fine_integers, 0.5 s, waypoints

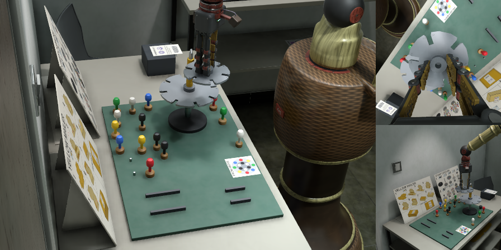R 524 95 301, 0 1 -100, 77 64 0, 36. Base. Camera 1055 1434 1146, -27 -76 -60, -95 31 4
52442,9456,30119,-13244,-28415,-130,3620,0,0,0

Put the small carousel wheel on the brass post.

53329,-299,36422,-13252,-28434,22,2835,6,6,-1
